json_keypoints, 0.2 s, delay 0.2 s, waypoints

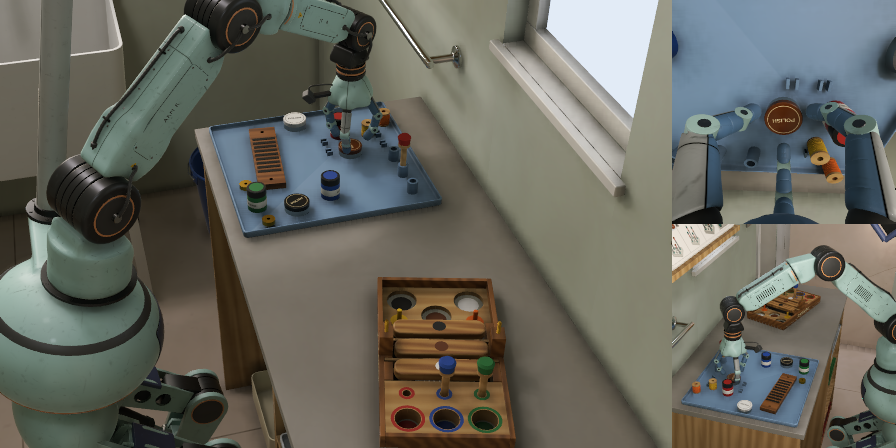R 502 265 45, 0 0 -100, 47 88 0, 59, tips 0 -38 146, 32 18 146, -32 18 146. Base. Camera -55 -1416 1189, 24 75 -61, 95 -30 0
{"arm": {"points": [502.0, 264.8, 164.6, 483.3, 230.4, 44.5, 520.4, 299.7, 44.6], "thumb": [0.0, -37.6, 146.2], "index": [32.2, 18.4, 146.5], "middle": [-32.4, 18.3, 146.3]}, "base": [0.0, 0.0, 0.000]}

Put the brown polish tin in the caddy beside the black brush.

{"arm": {"points": [502.3, 263.8, 149.1, 483.5, 228.7, 29.0, 521.3, 299.4, 29.2], "thumb": [0.0, -38.3, 146.2], "index": [33.1, 18.8, 146.5], "middle": [-33.3, 18.7, 146.3]}, "base": [0.1, 0.0, 0.000]}
